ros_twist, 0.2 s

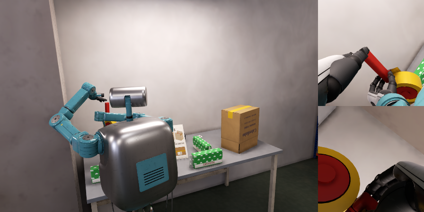R 637 -85 1188, 43 -89 -17, 89 45 -10, 17, tips 15 30 125, 24 62 126, 6 61 125. L 528 8 1282, 17 -12 -98, -80 56 -21, 30, tips 56 -104 74, 27 -144 96, 4 -153 102. Base. Camera -973 520 1607, 80 -56 -21, -58 -82 -5

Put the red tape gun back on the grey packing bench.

right_twist: {linear: {x: 0.013, y: 0.026, z: -0.027}, angular: {x: 0.00, y: 0.03, z: -0.08}}
right_gripper: {position: 0.001}
right_thumb: {thumb_x: 0.000, thumb_y: 0.000, thumb_z: 0.000}
right_index: {index_x: 0.000, index_y: 0.000, index_z: 0.000}
right_middle: {middle_x: 0.000, middle_y: 0.000, middle_z: 0.000}
left_twist: {linear: {x: 0.000, y: 0.000, z: 0.000}, angular: {x: 0.00, y: 0.00, z: 0.00}}
left_gripper: {position: 0.030}
left_thumb: {thumb_x: 0.000, thumb_y: 0.000, thumb_z: 0.000}
left_index: {index_x: 0.000, index_y: 0.000, index_z: 0.000}
left_middle: {middle_x: 0.000, middle_y: 0.000, middle_z: 0.000}
cmd_vel: {linear: {x: 0.000, y: 0.000}, angular: {z: 0.00}}
